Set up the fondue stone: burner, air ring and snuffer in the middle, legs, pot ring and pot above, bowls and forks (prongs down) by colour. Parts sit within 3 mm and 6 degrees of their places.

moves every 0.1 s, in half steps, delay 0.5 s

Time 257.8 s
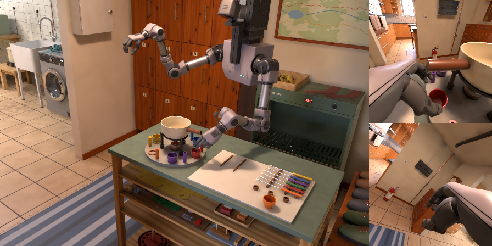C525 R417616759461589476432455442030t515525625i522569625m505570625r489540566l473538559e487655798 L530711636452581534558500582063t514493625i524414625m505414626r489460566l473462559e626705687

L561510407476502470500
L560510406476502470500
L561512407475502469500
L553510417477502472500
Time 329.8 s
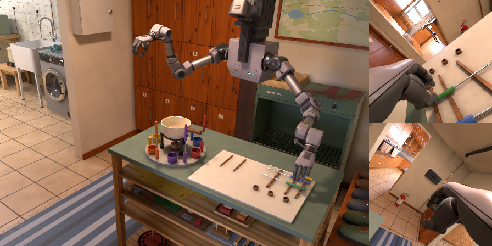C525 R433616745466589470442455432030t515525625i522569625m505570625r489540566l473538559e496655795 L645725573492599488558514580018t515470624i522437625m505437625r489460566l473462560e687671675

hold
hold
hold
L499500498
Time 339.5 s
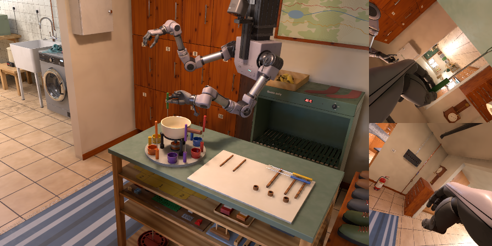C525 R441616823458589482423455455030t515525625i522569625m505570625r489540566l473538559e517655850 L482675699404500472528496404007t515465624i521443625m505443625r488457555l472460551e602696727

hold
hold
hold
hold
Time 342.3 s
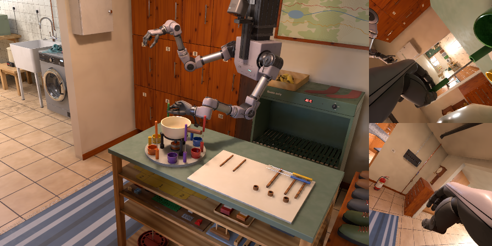C525 R441616823458589482423455455030t515525625i522569625m505570625r489540566l473538559e517655850 L484690696404499471528501404009t515466624i521442625m505443625r488457555l472460551e607698724

Lt500506500i501493500m500493500r500502504l500502503
L500500500t500505500r500501505l500501504
Lt500502500m500496500r500501505l500501504
L500498500r500501506l500501505
L499496498501500502500l500501504
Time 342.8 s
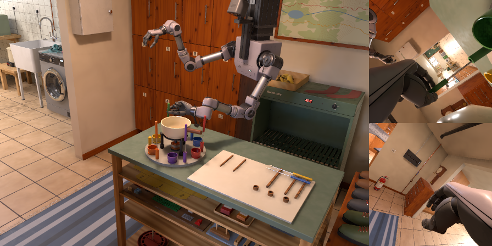C525 R441616823458589483423455455030t515525625i522569625m505570625r489540566l473538559e517655850 L484691696404499471529501404013t515468624i522440625m505440625r488457555l472460551e607699724

L511496502r500501504l500501504
L534498509
L544484509502500499500
L540460503502498499500i500501500
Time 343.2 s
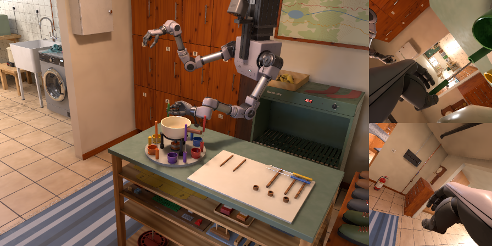C525 R441616823458589482423455455030t515525625i522569625m505570625r489540566l473538559e517655850 L484691696404499471529501404024t515473624i522434625m505434625r489459562l473462556e608699724

L530446473511492498500t500497500i500503500m500503500
L525448436523484495500t500496499i500503499m500502499
L521448408531476492500t500499500i500502500m500501500
L519448397532472491500t500499500i500501500m500501500
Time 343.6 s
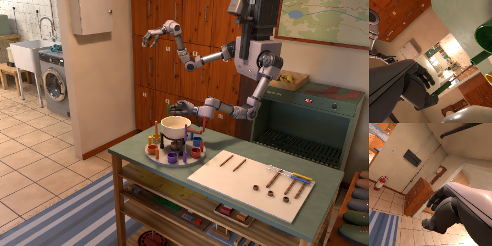C525 R441616823458589483423455454030t515525625i522569625m505570625r489540566l473538559e517655850 L490689697404499471529502404024t515473624i522433625m505434625r489460566l473462560e613701725

L525452393534472490500t501494498i500504499m500503499r500500499l500500499
L533458390537470490500t500500501i500501500m500501500r500500501l500500499
L543468391537470490500t500499500i500501500m500501500r500501500
L553480394537470490500t500494498i500503499m500503499r500500498l500500498
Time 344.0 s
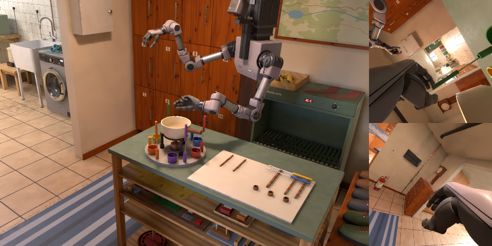C525 R441616823458589482423455455030t515525625i522569625m505570625r489540566l473538559e517655850 L496678685408508461540514409019t515470624i522436625m505436625r489460566l473462560e616700718

L562494397537470490500t500501500i500499500m500499500r500499500l500500501
L570508402538468489500m500499501r500500501
L573528414538468489500i500497501
L575552425540468488500m500499501
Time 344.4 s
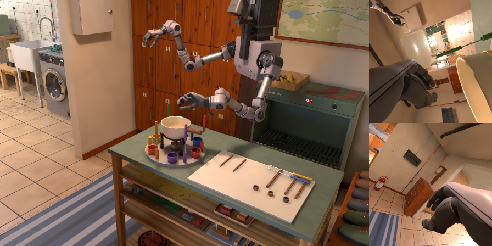C525 R441616823458589482423455454030t515525625i522569625m505570625r489540566l473538559e517655850 L503670661419527448559533426016t515468624i522438625m505437625r489460566l473462559e620695704

L573572440537468488500
L570584450537468488500
L566590459537470490500
L565592460535472491500
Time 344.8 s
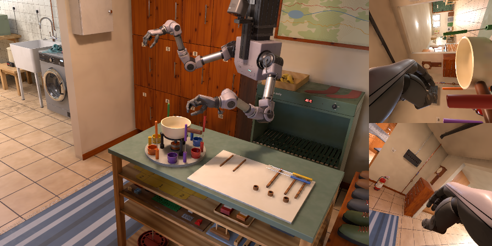C525 R441616823458589482423455455030t515525625i522569625m505570625r489540566l473538559e517655850 L519672640435549442576545453016t515469624i522437625m505437625r489460566l473462560e632691692

L563590461534472490500
L558582465531474489500
L545562473523480492500
L533546481517486494500
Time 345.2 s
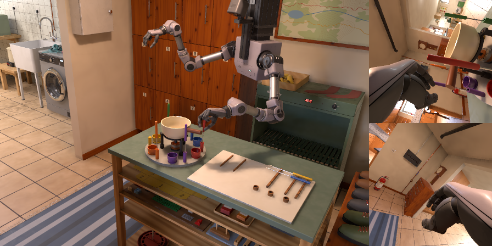C525 R441616823458589482423455454030t515525625i522569625m505570625r489540566l473538559e517655850 L535689628452570446587547485017t515469624i522437625m505437626r489460566l473462560e645690690

L518526488509492496500
hold
hold
hold
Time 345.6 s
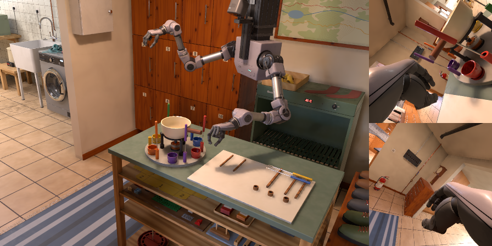C525 R441616823458589482423455454030t515525625i522569625m505570625r489540566l473538559e517655850 L548707621466584457590542511017t515469624i522437625m505436626r489460566l473462560e652689689

hold
hold
L498500501
hold
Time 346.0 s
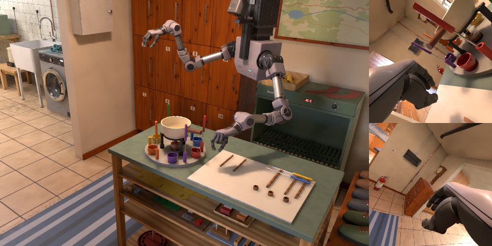C525 R441616823458589483423455455030t515525625i522569625m505570625r489540566l473538559e517655850 L550711620469586459590540516017t515469624i522437625m505436626r489460566l473462560e653688689

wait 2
B499501505
B495502518
B490504536
B485506551
B482507561
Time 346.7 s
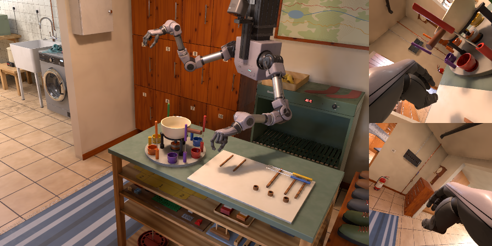C525 R441616823458589482423455455030t515525625i522569625m505570625r489540566l473538559e517655850 L550711620469586459590540516017t515469624i522437625m505436626r489460566l473462560e653689689

B481508565
B482507563
B484506555
B488505543
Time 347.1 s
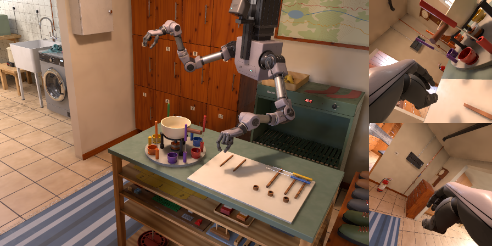C525 R442616809459589479427455449030t515525625i522569625m505570625r489540566l473538559e517655838 L566711615472586457589540523017t515469624i522437625m505436626r489460566l473462560e667689692

L498500501 B493503526
hold
hold
hold
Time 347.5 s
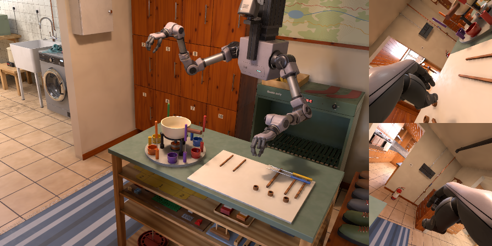C525 R453616774464589472438455436030t515525625i522569625m505570625r489540566l473538559e520655817 L612711607481586453583540539017t515469624i522437625m505436626r489460566l473462560e695688702

hold
hold
hold
L517506486507494500500
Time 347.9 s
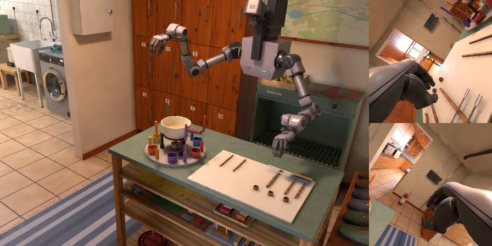C525 R458616762466589470442455432030t515525625i522569625m505570625r489540566l473538559e521655812 L627711606484586451580540545017t515469624i522437625m505436626r489460566l473462560e702689705

L540516469517486501500
L562524452528478503500
L579530441537472502500
L588532433539470501500
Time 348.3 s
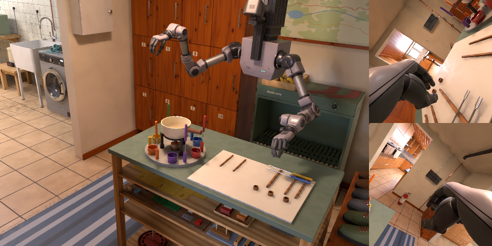C525 R458616763466589470442455432030t515525625i522569625m505570625r489540566l473538559e521655813 L627711606484586451580540545017t515469624i522437625m505436626r489460566l473462560e702689705

L588534433539470501500
L565536453529478500500
L541536471519484500500
L518528488
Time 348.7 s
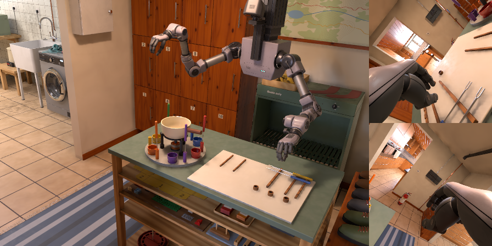C525 R458616763466589470442455432030t515525625i522569625m505570625r489540566l473538559e521655813 L637715599488593464573533560017t515469624i522437625m505436626r489460566l473462560e702683699

L504512495502498499500
L502504499
hold
hold
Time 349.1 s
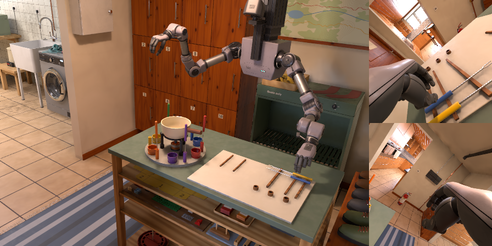C525 R458616762466589470442455432030t515525625i522569625m505570625r489540566l473538559e521655813 L653723588492599487560516579017t515469624i522437625m505436626r489460566l473462560e696677690

hold
L499516498
L499530498
L498534501
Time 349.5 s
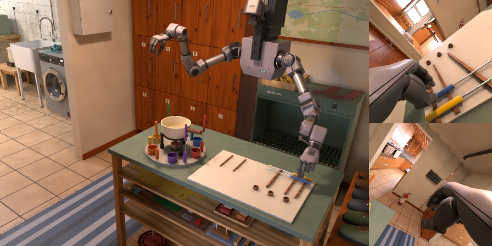C525 R458616763466589470442455432030t515525625i522569625m505570625r489540566l473538559e521655813 L655726587492599489558514580017t515469624i522437625m505436626r489460566l473462560e694677690

L498530501t500499501i500502500m500502500
L500518500t500496501i500505500m500506500
L500506500t500495500
L500502500t500494500i500505500m500506500
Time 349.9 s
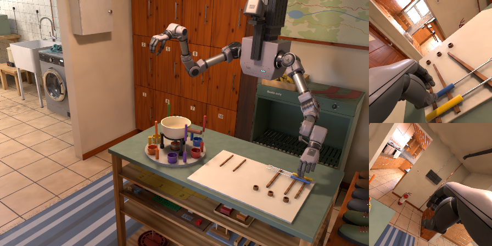C525 R458616763466589470442455432030t515525625i522569625m505570625r489540566l473538559e521655813 L655728587492599489558514580017t515469624i522437625m505436626r489460566l473462560e693677690

Lt500499500i499505500m500501500
Lt500493498i500503499m500503498r500500499l500500499
L500502500t501486495i500505497m500506496r500500497l500500498
Lt502481493i499507497m500508496l500500497
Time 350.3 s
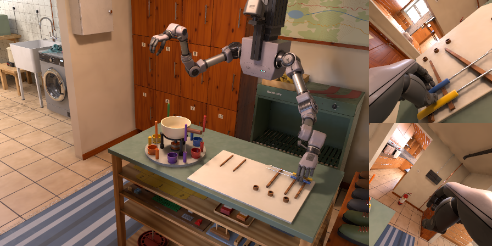C525 R458616763466589470442455432030t515525625i522569625m505570625r489540566l473538559e521655813 L655733587492599489558514580012t515467625i522440625m505440626r489460566l473462560e691678690

Li499508497r500500497
L500496500i499509497m500509497r500500497l500500498
L498476501498500501500m500509496r500500497l500500498
L494456506497502502500r500500497l500500498
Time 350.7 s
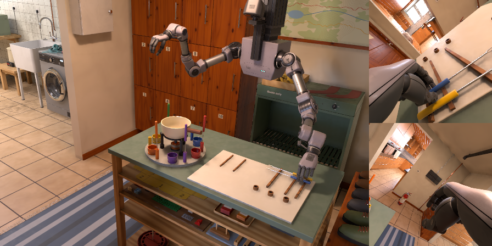C525 R458616763466589470442455432030t515525625i522569625m505570625r489540566l473538559e521655813 L655733587492599489558514580009t515466625i521442626m505442625r489460566l473462559e690678690

L470452524488512503500
L444458549477522505500r500499497l500499498
L423462569468530506500
L413462576465534509500
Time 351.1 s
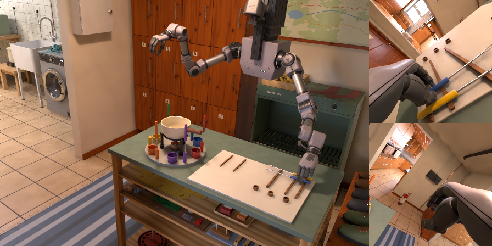C525 R458616763466589470442455432030t515525625i522569625m505570625r489540566l473538559e521655813 L655733587492599489558514580007t515464624i521442625m505442625r489460562l473462556e692678690

L407462580463538510500r500499499l500499498
L407462577463538510500
L405462578462538511500
L405462578461538509500r500499499l500499499
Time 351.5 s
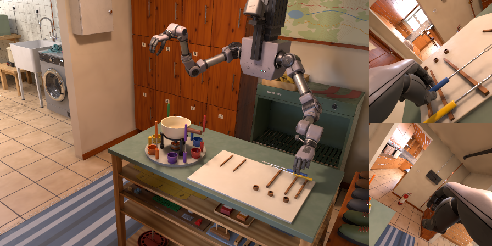C525 R458616763466589470442455432030t515525625i522569625m505570625r489540566l473538559e521655813 L646723594488597478566525571007t515464624i521442625m505443625r488459558l473462554e702682697

L408464579461536509500
L407462577462538511500
L409464573463538510500
L409462573461538509500
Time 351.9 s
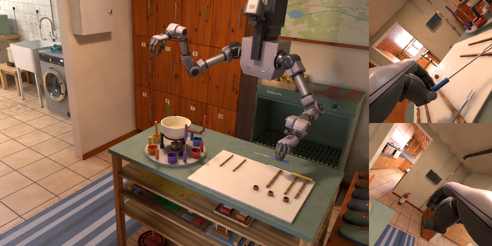C525 R458616763466589470442455432030t515525625i522569625m505570625r489540566l473538559e521655813 L626714610473586457579545541007t515464624i521442625m505443625r488458557l472461552e706688706

L409464573462536508500
L408464572463536510500
L406462571463538510500
L408462572462538508500
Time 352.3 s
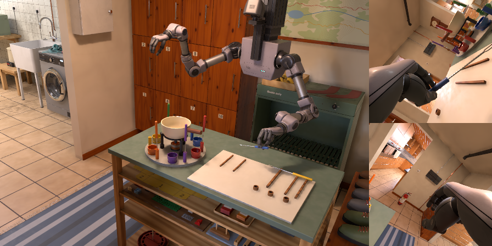C525 R458616763466589470442455432030t515525625i522569625m505570625r489540566l473538559e521655813 L605705626454569444582557503007t515464624i521442625m505443625r488458556l472460551e700695713

L407462573461538509500
L404462572461540509500
L406460571462540508500
L406460571462538508500
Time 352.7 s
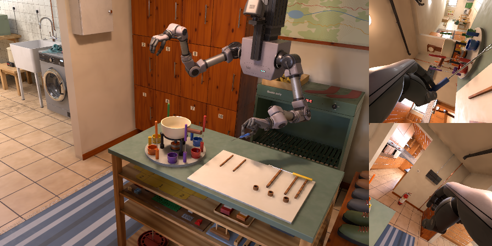C525 R458616763466589470442455432030t515525625i522569625m505570625r489540566l473538559e521655813 L585696642436549441575557466007t515464624i521442625m505443625r488457556l472460551e689700717

L406462571462538508500
L404462570462538508500
L404460570462538508500
L404460570462538508500
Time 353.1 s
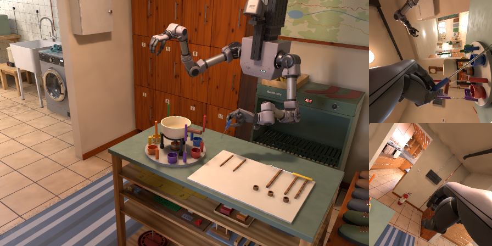C525 R458616763466589470442455432030t515525625i522569625m505570625r489540566l473538559e521655813 L564688658418528450557545432007t515464624i521442625m505443625r488457556l472460551e671702719

L409462566464536507500
L420468560467532507500
L439486545474526505500
L459506529484518501500
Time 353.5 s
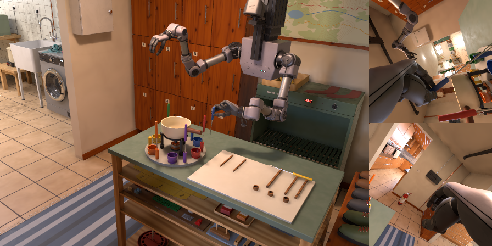C525 R458616763466589470442455432030t515525625i522569625m505570625r489540566l473538559e521655812 L543679674406511469533525409007t515464624i521442625m505443625r488457556l472460551e648698721

L483512514493508500500
L495508503
hold
hold
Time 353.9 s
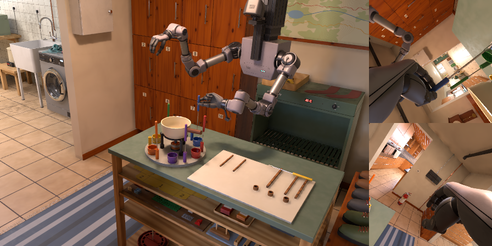C525 R458616763466589470442455432030t515525625i522569625m505570625r489540566l473538559e521655813 L524671689400500492508500400007t515464624i521442625m505443625r488457556l472460551e629688721

hold
L502502499
L503502498
L504504499
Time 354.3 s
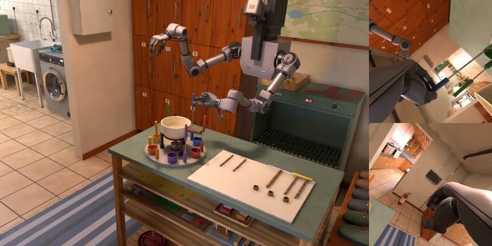C525 R458616763466589470442455432030t515525625i522569625m505570625r489540566l473538559e521655813 L520673691400499497503495400007t515464624i521442625m505443625r488457556l472460551e627686721

L502504499
L500506500
L500508500
L500510500
L500510500i499510496m500508497
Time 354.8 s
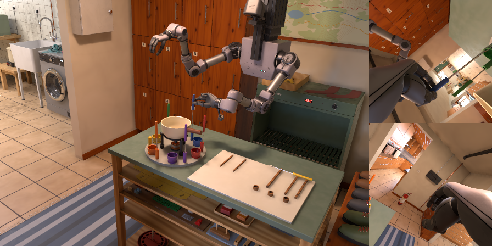C525 R458616763466589470442455432030t515525625i522569625m505570625r489540566l473538559e521655813 L521673691400499497503495400007t515464624i521442625m505443625r488457556l472460551e627686721

L500508500
hold
L500502500
hold
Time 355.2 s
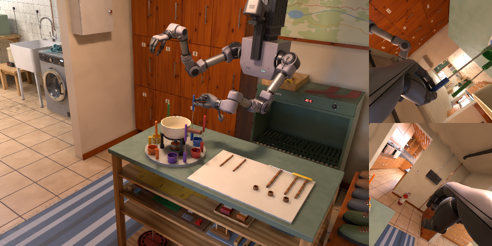C525 R458616763466589470442455432030t515525625i522569625m505570625r489540566l473538559e521655813 L521675691400499497503495400007t515464624i521442625m505443625r488457556l472460551e628687721

hold
L498518501
L499534503
L499540506498500501500
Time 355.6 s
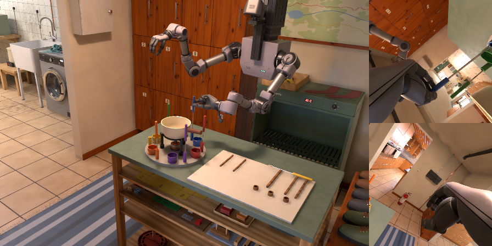C525 R458616763466589470442455432030t515525625i522569625m505570625r489540566l473538559e521655813 L521676691400499497503495400007t515465624i521442625m505443625r488457556l472460551e628687721

L500536507497500499500
L498528508497500499500
L499526510497500499500
L499524510497500499500
L499522510
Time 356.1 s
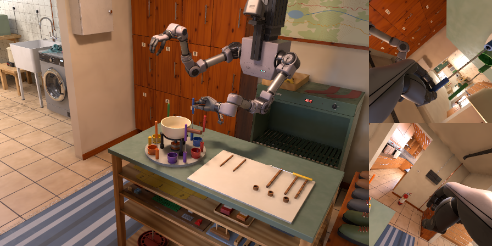C525 R458616763466589470442455432030t515525625i522569625m505570625r489540566l473538559e521655813 L521681691400499497503495400007t515465624i521442625m505443625r488457556l472460551e628688722

L499514506
hold
hold
L500500500500498500500t502487496i499506498m500506497
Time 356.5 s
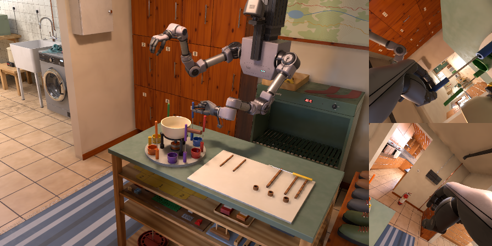C525 R458616763466589470442455432030t515525625i522569625m505570625r489540566l473538559e521655813 L521687693400499497503493400007t515465624i521442625m505443626r488457556l472460551e629689724

Lt501496499i500502499m500502499
Lt500501500i500499500m500499500
hold
Li500499500m500499500
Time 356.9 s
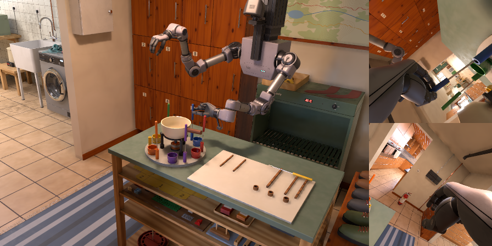C525 R458616763466589470442455432030t515525625i522569625m505570625r489540566l473538559e521655813 L521690694400499497503493400007t515465624i521442625m505443626r488457556l472460551e629689725

Lt500500499i500499500m500499500
Lt500503500i500497500m500497500
Lt500507500i501494500m500493500r500501503l500501502
Lt500506500i501494500r500502506l500501504
